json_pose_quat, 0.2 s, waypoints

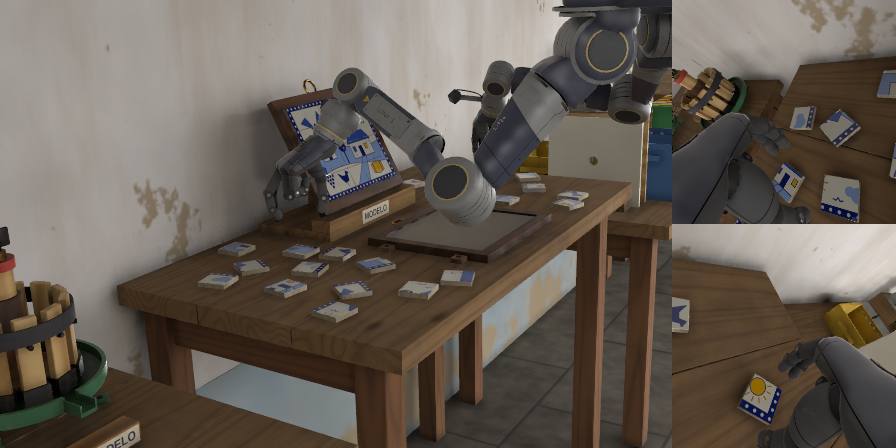R 583 -415 79, 0 -1 -100, 62 -79 1, 67, tips 15 6 125, 24 88 126, 6 88 125, -10 41 66, -21 39 60. L 574 350 130, 0 1 -100, -62 -78 -1, 68, tips 15 -5 124, 24 -88 125, 6 -89 125, -10 -41 67, -21 -39 60. Base. Camera -370 1512 522, 57 -77 -27, -81 -58 -5
{"right": {"position": [0.583, -0.415, 0.079], "rotation": [0.003, 0.945, 0.328, 0.001], "gripper": 0.067, "thumb": [0.015, 0.006, 0.125], "index": [0.024, 0.088, 0.126], "middle": [0.006, 0.088, 0.125], "ring": [-0.010, 0.041, 0.066], "little": [-0.021, 0.039, 0.060]}, "left": {"position": [0.574, 0.350, 0.130], "rotation": [0.006, -0.945, 0.328, 0.000], "gripper": 0.068, "thumb": [0.015, -0.005, 0.124], "index": [0.024, -0.088, 0.125], "middle": [0.006, -0.089, 0.125], "ring": [-0.010, -0.041, 0.067], "little": [-0.021, -0.039, 0.060]}, "base": [0.000, 0.000, 0.000]}

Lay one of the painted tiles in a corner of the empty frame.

{"right": {"position": [0.582, -0.415, 0.080], "rotation": [0.004, 0.945, 0.328, 0.001]}, "left": {"rotation": [0.005, -0.945, 0.328, -0.001], "thumb": [0.015, -0.005, 0.125], "index": [0.024, -0.089, 0.125], "little": [-0.020, -0.039, 0.060]}, "base": [0.012, -0.015, 0.011]}
